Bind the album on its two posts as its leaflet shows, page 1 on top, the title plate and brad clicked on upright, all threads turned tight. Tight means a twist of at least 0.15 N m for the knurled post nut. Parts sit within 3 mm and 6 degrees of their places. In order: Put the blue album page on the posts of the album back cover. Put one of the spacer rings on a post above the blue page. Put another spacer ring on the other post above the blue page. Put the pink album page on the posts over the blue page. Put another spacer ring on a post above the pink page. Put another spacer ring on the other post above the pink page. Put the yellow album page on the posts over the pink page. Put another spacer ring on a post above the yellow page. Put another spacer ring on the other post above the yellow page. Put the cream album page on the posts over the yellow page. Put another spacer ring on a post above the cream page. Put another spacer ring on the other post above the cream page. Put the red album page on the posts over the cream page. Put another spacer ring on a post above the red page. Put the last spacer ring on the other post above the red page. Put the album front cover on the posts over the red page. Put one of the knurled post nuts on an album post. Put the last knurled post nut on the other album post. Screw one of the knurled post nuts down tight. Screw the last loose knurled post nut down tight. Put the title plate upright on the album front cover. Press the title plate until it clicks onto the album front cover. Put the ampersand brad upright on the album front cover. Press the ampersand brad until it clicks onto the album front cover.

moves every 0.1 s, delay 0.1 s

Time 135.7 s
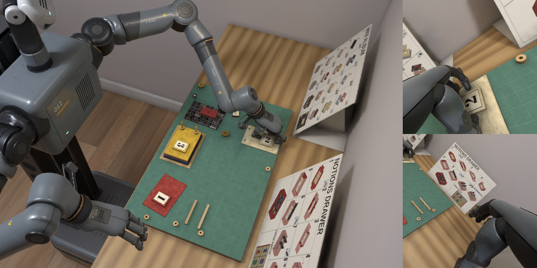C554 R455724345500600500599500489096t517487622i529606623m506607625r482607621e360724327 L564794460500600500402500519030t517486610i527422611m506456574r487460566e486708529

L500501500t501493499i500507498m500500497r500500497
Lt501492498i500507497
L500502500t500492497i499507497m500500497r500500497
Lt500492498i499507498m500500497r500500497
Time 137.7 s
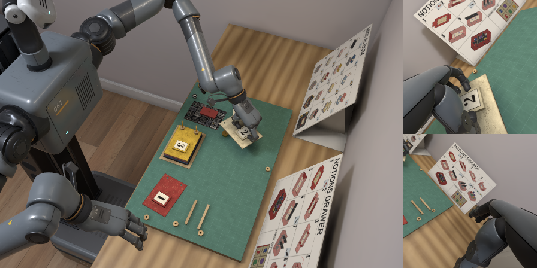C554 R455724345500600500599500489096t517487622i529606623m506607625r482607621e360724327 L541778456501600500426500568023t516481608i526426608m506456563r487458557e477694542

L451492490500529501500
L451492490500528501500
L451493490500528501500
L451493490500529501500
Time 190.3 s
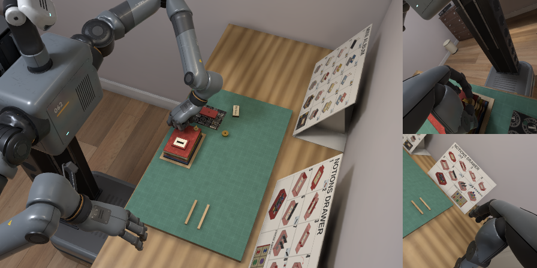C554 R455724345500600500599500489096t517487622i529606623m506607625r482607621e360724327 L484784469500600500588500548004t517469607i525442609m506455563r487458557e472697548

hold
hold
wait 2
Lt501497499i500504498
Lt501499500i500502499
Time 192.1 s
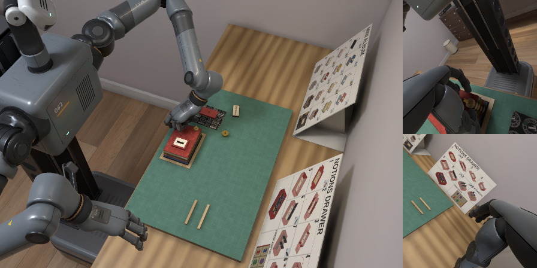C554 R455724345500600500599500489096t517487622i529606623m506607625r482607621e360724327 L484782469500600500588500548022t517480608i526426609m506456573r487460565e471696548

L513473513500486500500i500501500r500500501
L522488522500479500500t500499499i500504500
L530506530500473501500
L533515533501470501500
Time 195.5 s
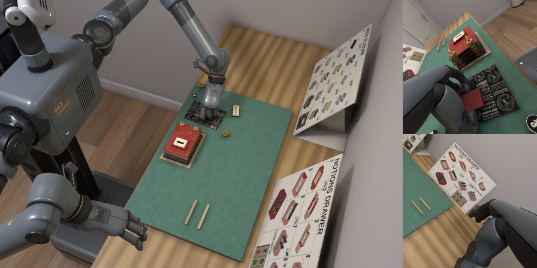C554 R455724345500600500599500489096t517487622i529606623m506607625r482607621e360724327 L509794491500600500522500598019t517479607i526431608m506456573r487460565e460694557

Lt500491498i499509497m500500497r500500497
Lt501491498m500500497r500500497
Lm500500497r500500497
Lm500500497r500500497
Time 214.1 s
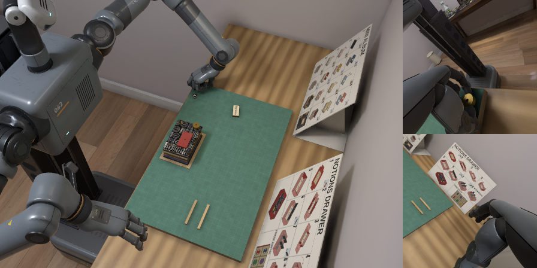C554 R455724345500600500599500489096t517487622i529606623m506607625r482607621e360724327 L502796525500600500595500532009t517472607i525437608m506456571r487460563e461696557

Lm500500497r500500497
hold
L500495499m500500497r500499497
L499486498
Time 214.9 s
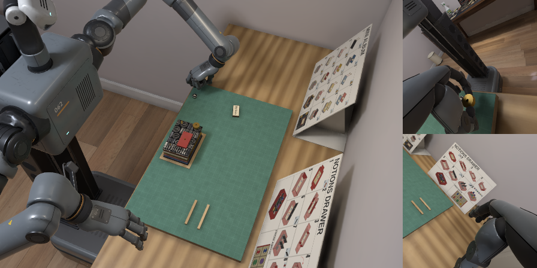C554 R455724345500600500599500489096t517487622i529606623m506607625r482607621e360724327 L500787521500600500595500532009t517472608i525437609m506456564r487459557e459693558

L486488455
L485489454
L485489454
L486488455
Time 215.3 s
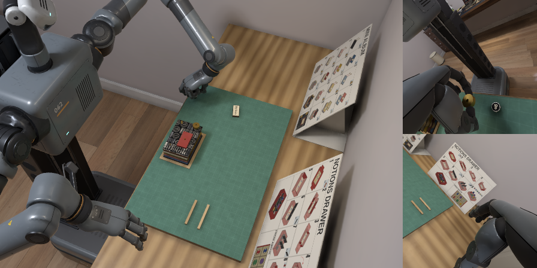C554 R455724345500600500599500489096t517487622i529606623m506607625r482607621e360724327 L494781502500600500595500532009t517472608i525437609m506455564r487458557e460692557

L485489455
L485489455e516501487
L486489455e517501486
L487489458499499500500e516502486
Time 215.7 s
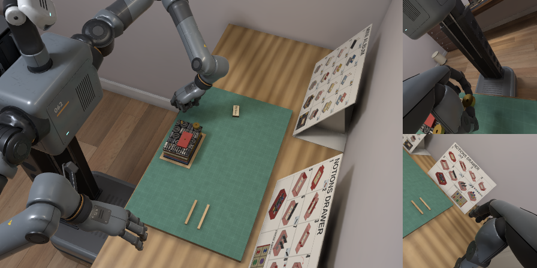C554 R455724345500600500599500489096t517487622i529606623m506607625r482607621e360724327 L487776482500600501595500532009t516472608i525437609m506455564r487458557e466693552

L488495467e514503487
L492505478
L496508489
L499505496
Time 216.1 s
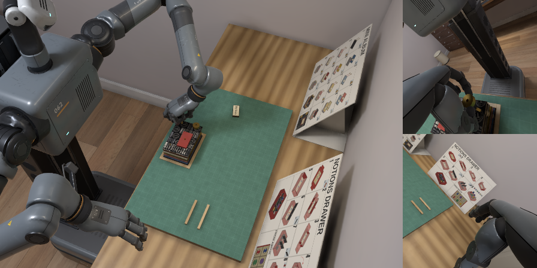C554 R455724344500600500599500489096t517487622i529606623m506607625r482607621e360724327 L482774467500600501595499532009t516472608i525437609m506455564r487458557e473695546

hold
hold
hold
L504500504
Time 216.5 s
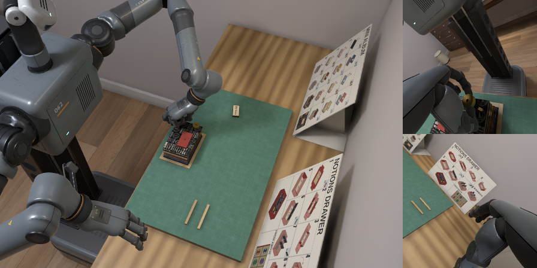C554 R455724345500600500599500489096t517487622i529606623m506607625r482607621e360724327 L482775466500600500595500532009t516472608i525437609m506455564r487458557e474695545

L507502507
L506504507500500501500
L503505505
L501505502
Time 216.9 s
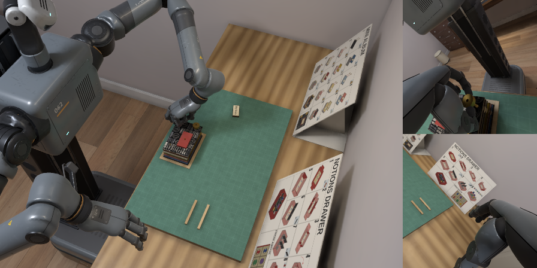C554 R455724345500600500599500489096t517487622i529606623m506607625r482607621e360724327 L484776468500600500595500533009t516472608i525437609m506455564r487458557e473696546

L500505500
L500504500
hold
hold
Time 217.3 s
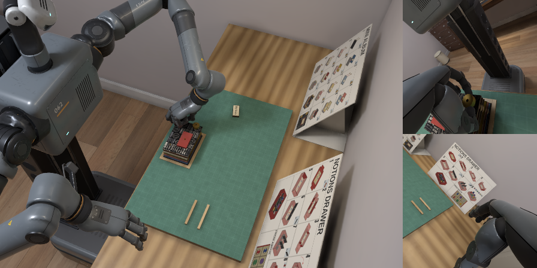C554 R455724345500600500599500489096t517487622i529606623m506607625r482607621e360724327 L484779469499600500595501532009t516472608i525437609m506455564r487458557e474697546

L500499500
hold
hold
L500503500
L500506500
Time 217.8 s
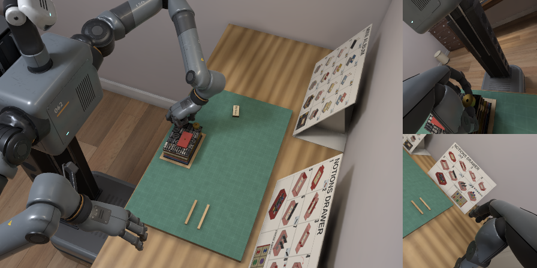C554 R455724345500600500599500489096t517487622i529606623m506607625r482607621e360724327 L484779469499600500595501532009t516472608i525437609m506455564r487458557e474697546

L500505500
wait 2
Lt501498499i500503499
Lt500499500i500501500
Lt500501500i500499500
Lt500502500i500498500
Lt500503500i500498500
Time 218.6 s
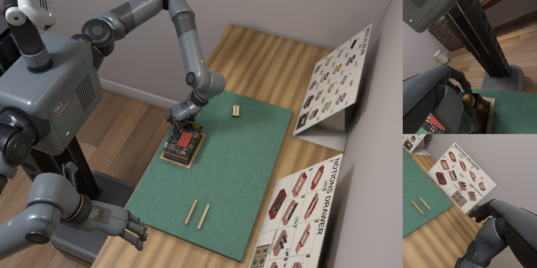C554 R455724345500600500599500489096t517487622i529606623m506607625r482607621e360724327 L485780469499600500595501532011t516473608i526436609m506455564r487458557e474697546

Lt500504501i500497500
Lt501506500i501494500m500501504r500501504
Lt501503500m500501507r500501505
Lm500501507r500501505
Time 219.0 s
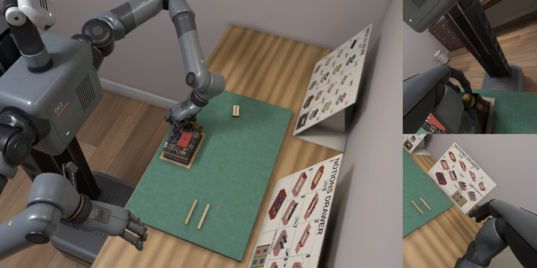C554 R455724345500600500599500489096t517487622i529606623m506607625r482607621e360724327 L485780469499600500595501532018t517478608i526431609m506456566r487459559e474697546

Lm500500506r500501505
L500494500m500500504r500501505
L500484500m500500503
L500478500
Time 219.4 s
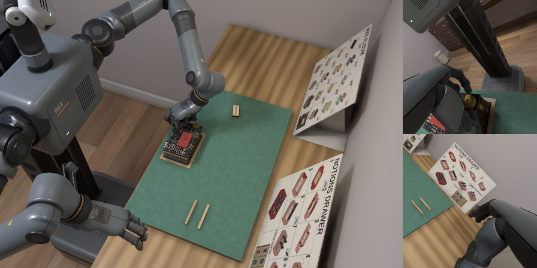C554 R455724345500600500599500489096t517487622i529606623m506607625r482607621e360724327 L484778468499600500595501532019t517478608i526429609m506456574r487460566e474697546

L500477500
L500483500
L500493500
hold
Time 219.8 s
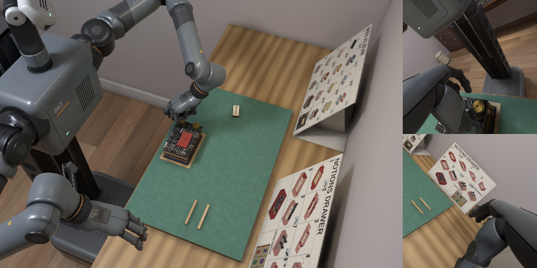C554 R455724345500600500599500489096t517487622i529606623m506607625r482607621e360724327 L484770469500600500595500532019t517478608i526429609m506456575r487460566e472694547

L500500500
hold
hold
L501500499 B499500500
L503500499 B497500500
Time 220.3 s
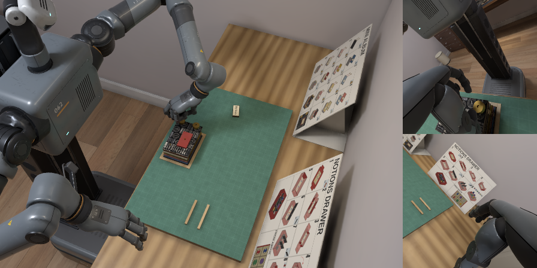C554 R455724345500600500599500489096t517487622i529606623m506607625r482607621e360724327 L484770469499600500595500532019t517478608i526429609m506456575r487460566e472694547

L505500499 B495500500
L505500498 B494500500
L506500498 B493500500
L508500497 B492500500
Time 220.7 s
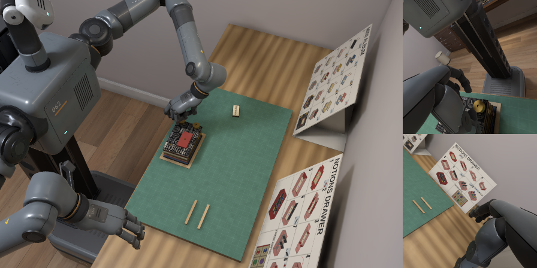C554 R453724345500600500599500489096t517487622i529606623m506607625r482607621e359724327 L485770468499600500595501532019t517478608i526429609m506456575r487460566e471694547

L509500496e505498494 B490500500
L510500496 B489500500
L511499496 B488500500
L511500496 B487500500
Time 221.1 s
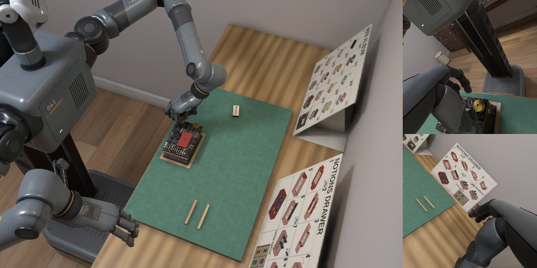C554 R449724347500600500599500489096t517487622i529606623m506607625r482607621e355724329 L485770468499600500595501532019t517478608i526429609m506456575r487460566e470694546

L513500495 B486500500
L513500495 B486500500
L514500495 B485500500
L514500494 B484500500
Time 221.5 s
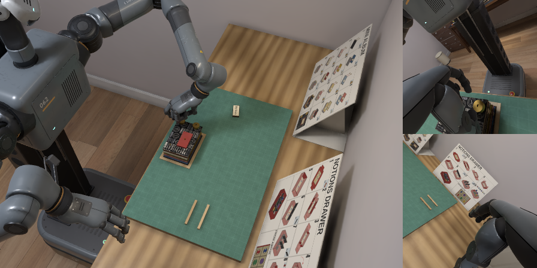C554 R443724349500600500599500489096t517487622i529606623m506607625r482607621e349724331 L485770468499600500595501532019t517478608i526429609m506456575r487460566e467696545

L514500494 B484500500
L515500494 B484500500
L516500494 B484500500
L515500495 B484500500
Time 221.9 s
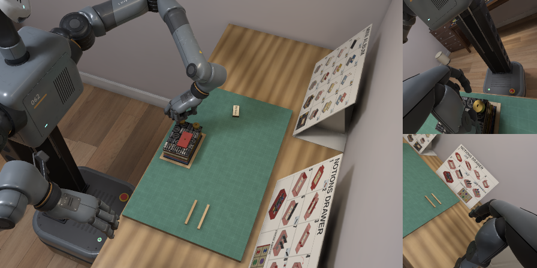C554 R437724351500600500599500489096t517487622i529606623m506607625r482607621e342724334 L485770468499600500595501532019t517478608i526429609m506456575r487460566e464698543

L514500495 B484500500
L514500494 B484500500
L514500494e506499488 B484500500
L514500495 B485500500
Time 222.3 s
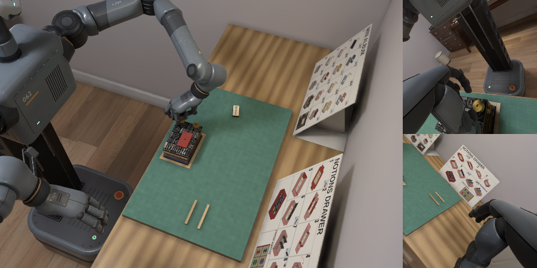C554 R430724354500600500599500489096t517487622i529606623m506607625r482607621e336724336 L485770468499600500595501532019t517478608i526429609m506456575r487460566e460700541

L514499495 B486500500
L512500495 B487500499
L511500496 B488500499
L510500496 B489500500
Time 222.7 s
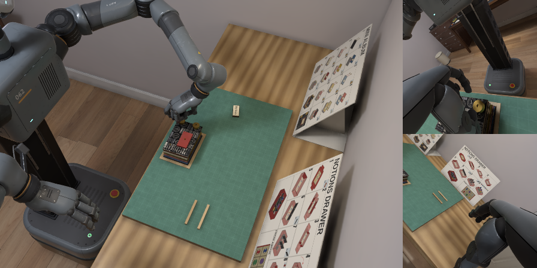C554 R424724357500600500599500489096t517487622i529606623m506607625r482607621e330724338 L485770468499600500595501532019t517478608i526429609m506456575r487460566e456700539

L510500496 B489500500
L509500497 B491500500
L507500498 B492500500
L506500498 B494500500
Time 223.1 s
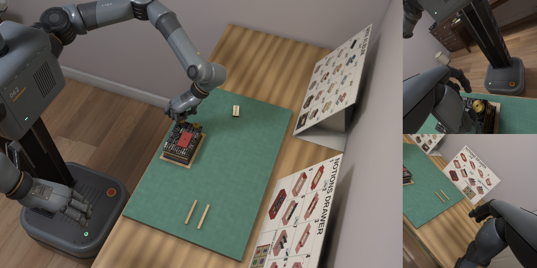C554 R420724358500600500599500489096t517487622i529606623m506607625r482607621e325724340 L485770468499600500595501532019t517478608i526429609m506456575r487460566e454702537

L504500498 B495500500
L503500498 B496500500
hold
hold
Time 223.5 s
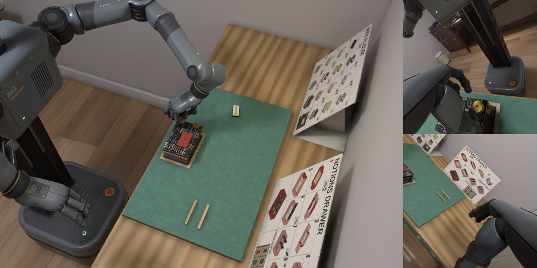C554 R418724359500600500599500489096t517487622i529606623m506607625r482607621e323724341 L484770468499600500595501532019t517478608i526429609m506456575r487460566e452702536

L501500500
hold
hold
hold
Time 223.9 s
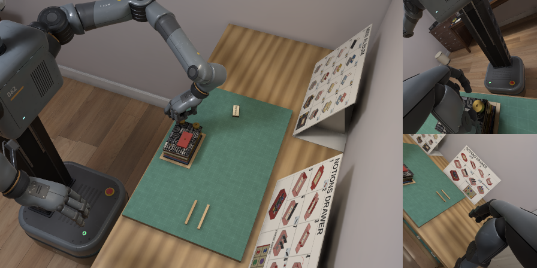C554 R418724359500600500599500489096t517487622i529606623m506607625r482607621e323724341 L485770468499600500595501532019t517478608i526429609m506456575r487460566e452702536

hold
Lt500503505i500495507m500500507
Lt499513513i501483515m500494525
Lt500526515i502471514m500469544
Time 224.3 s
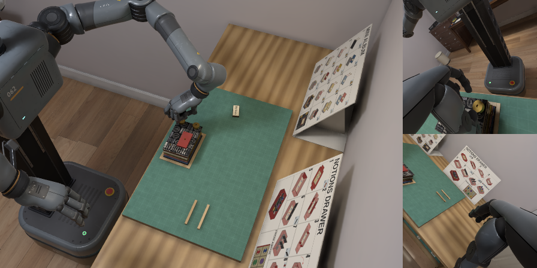C554 R418724359500600500599500489096t517487622i529606623m506607625r482607621e323724341 L485770468499600500595501532023t517480611i526425614m506457579r487460566e452702536

Lt500530508i502473506m500447540
Lm500448522
Li501495498m500465505
Lm500484500
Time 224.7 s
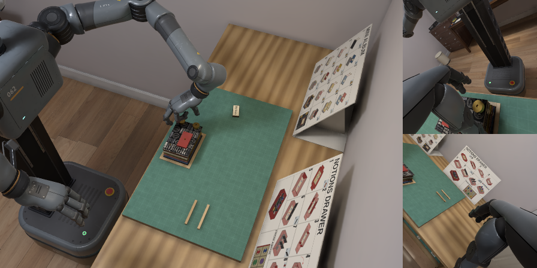C554 R418724359500600500599500489096t517487622i529606623m506607625r482607621e323724341 L485770468499600500595501532095t517511622i529395624m506404625r487460566e452702536

hold
hold
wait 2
Rt517509502i501507497m500503500r500501500
Rt548538497i502518491m500516497r499508497
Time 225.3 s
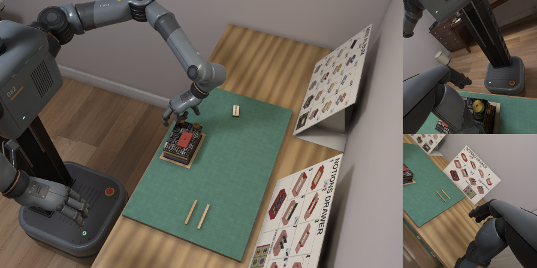C554 R418724359500600500599500489096t518488622i529606623m506607625r482607621e323724341 L485770468499600500595501532096t517513622i529398625m506394625r487460566e452702536

Rt559568480i503530480m500531489r498520491
Rt538587460i503528478m500531486r497525486
Rt496581455m500527481r497526482
Rt478551470i501506493m500515488
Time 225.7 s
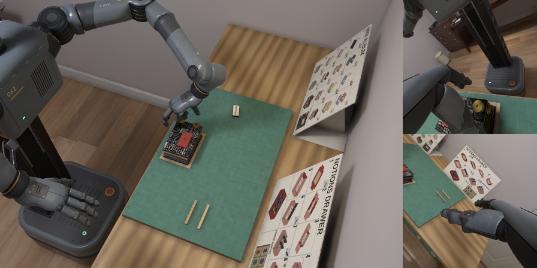C554 R418724359500600500599500489056t583566595i533637603m506640613r480630610e323724341 L485770468499600500595501532096t517513622i529398625m506394625r487460566e452702536

Rt484519490i500503496m500507494r499506495
Rt495500503i499491509m500493506r500498501
Rt496486511i496463526m500458521r503474516
Rt487473513i493430528m500412506r507431514
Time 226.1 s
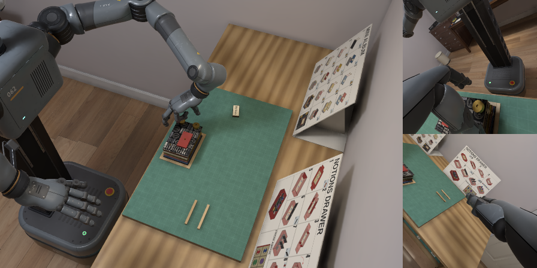C554 R418724359500600500599500489027t564597578i532636604m506645609r479638603e323724341 L485770468499600500595501532096t517513622i529398625m506394625r487460566e452702536

Rt474462507i492421515m500408468r508408479
Rt467460497i495447501m500441451r505430453
Rt475471495r502470456
Rt487485494i500496499r500495480
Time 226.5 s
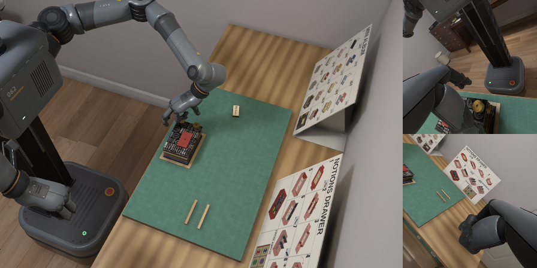C554 R418724359500600500599500489000t536555588i524549625m506545582r487541581e323724341 L485770468499600500595501532096t517513622i529398625m506394625r487460566e452702536

Rt490495493i500502501r500499493
Rt490494495i500505502m500500499r500501495
Rt491495493
Rt492495495
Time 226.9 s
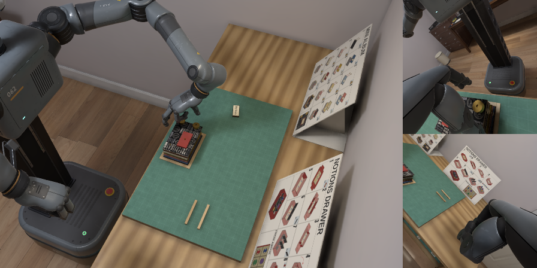C554 R418724359500600500599500489000t535548587i523536619m506544575r487540567e323724341 L485770468499600500595501532096t517513622i529398625m506394625r487460566e452702536

R502501503500499499500t492495493 L500500500500494500500t500490502i500502500m500504500
R508506510500497497500t492494495i501512505 L500500500500480500500t500484502i499508500m500509500
R514511519499495495500t493494494 L499500501500466499500t500484501i499509499m500511500
R520515528499492492500t493493495 L500500503500453499500t500489500m500511500e481486537
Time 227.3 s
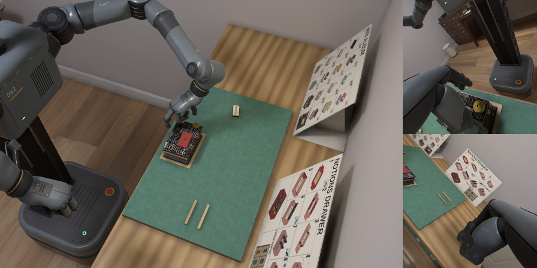C554 R420726362503600500600497492000t535546586i522531616m506544575r487541566e323725341 L485770468500600500586500551081t517501624i528405626m506400625r487460566e451702539

R524517533500489489500t494493495 L500499503500446499500t500490500i499507499m500512500
R525519535501488487500i501517509 L500499502499444500500t500488500i499511500m500512500
R524519532501488488500t494493495i501517508 L499500501499447500500t500486500i499513500m500512500
R521516527501490490500i501516508e505512503 L499499500499456499500i499512500m500512500e479481521
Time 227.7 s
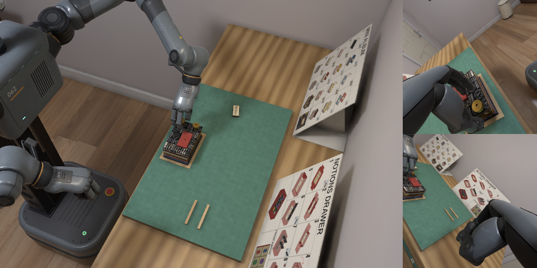C554 R431733376518598501598481508000t535545586i522530615m506544575r487541566e327732342 L485770469500600501523499597054t517487624i527417625m506415625r487460566e441696555

R518513522501492491500e499494499 L499499500499465499500t500492500i499512500m500512500
R516513520502493492500i502519510e497481496 L499500500499468500500t500501500i500501500m500501500
R515513520502493493500t494494495e498476494 L498500500500468500500t500496499i500503500m500502499r500499499
R516512520502493493500e501473493 L499499499500469499500t500498500i500503500m500505500r500499500
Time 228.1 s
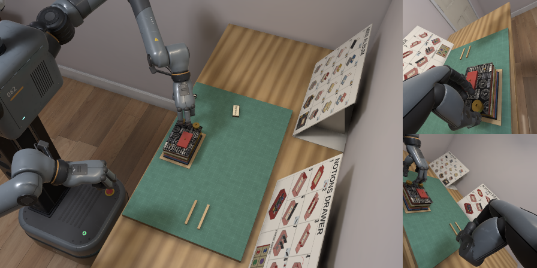C554 R439739387530595506593470520000t535544586i522528613m506544575r487541566e328730341 L484770469499600501468499595037t517479624i526426625m506424625r487460566e433690562

R516511519502493493500e504473493 L499500499499469499500t500498500i500502500m500503500
R516512519502493493500e509474494 L499501500499468500500t500501500i500501500r500500501
R518514522503492492500e517472495 L500500500500464500500t500499500i500501500m500501500
R520515524503491491500e523470495 L501500499500461499500t500495499i500503499m500503499r500500499
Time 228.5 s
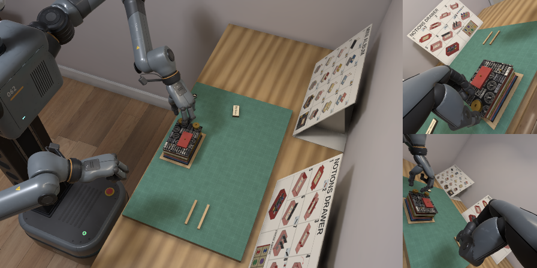C554 R447745396538592512587460529000t535544586i522528613m506544575r487541566e330719339 L484770469499600500427499569032t517477624i526429625m506428625r487459567e431691564

R520515523504492491500e527473496 L501500499500460499500t500499500i500501500m500501500r500501500e515505486
R520514522504492492500 L501500499499462499500t500496499i500502499m500502499r500500499
R519514521504492492500 L501499499500463499500t500501500i500500501m500501500r500500501
R517515521503492493500 L500500500500464500500
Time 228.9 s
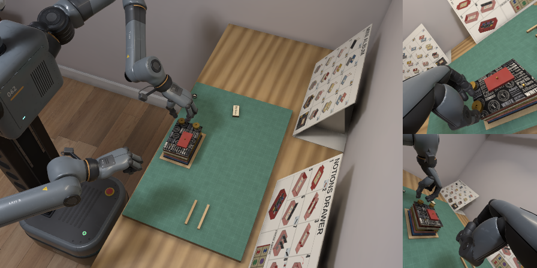C554 R456751407547585523577448537000t535544586i522528613m506544575r487541566e342710337 L484770469500600500401500517026t517474623i525431624m506430624r487460566e437694560

R517513520503492493500 L500500500500465500500
R517513520504492494500 L500500500500466501500e519503471
R517514520504492494500e536489507 L500500500500466501500
R521517525505491493500e537513509 L501500500501458500500i500500499
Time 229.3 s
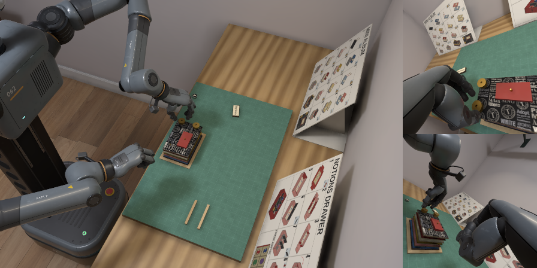C554 R463756416552579533566438542000t535544586i522528613m506544575r487541566e358701339 L484770469500600499407500464028t517475623i526431625m506431624r487460567e445697549

R526521530507489491500e544522513 L500500499501450500500
R530520533507488490500 L500500498500452500500
R530520534508488491500 L501501499500461501500e509501473
R529517534507489493500 L500501501500477501500
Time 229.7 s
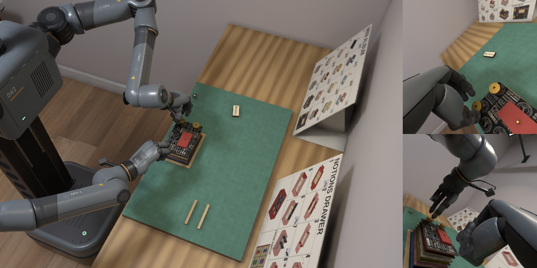C554 R474764428555569548552427545000t535544586i522528613m506544575r487541566e377709345 L484770469501600499445500417028t517475623i526431624m506431624r487460567e452700535

R527514532506492494500
R520514524503496496500
R512514515501499498500
R506508506
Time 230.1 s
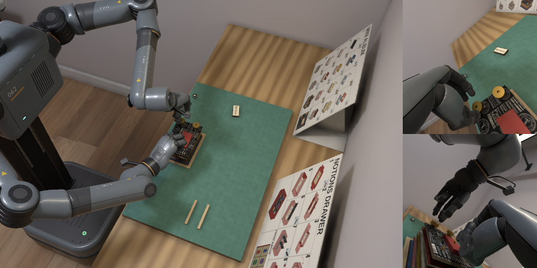C554 R486772443553559561539419545000t535544586i522528613m506544575r487541566e393718357 L485770469500600500463500407028t517475623i526431624m506431624r487460567e453700531

hold
hold
R499500500500500500500
hold
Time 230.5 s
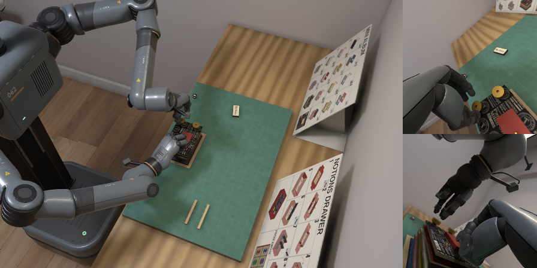C554 R486773444553559561539419544000t535544586i522528613m506544575r487541566e394720359 L484770469500600500462500407028t517475623i526431624m506431624r487460567e453700531

hold
R500501499
R500502500
R500502500
R500501500
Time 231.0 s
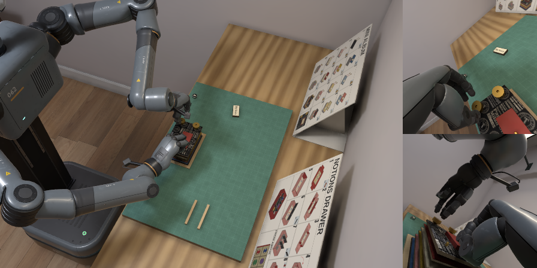C554 R486774444553559561539419544000t535544586i522528613m506544575r487541566e394720359 L484770469500600500462500407028t517475623i526431624m506431624r487460567e453700531

hold
hold
L499505499
R500501500 L499510499
R500502500 L500512499
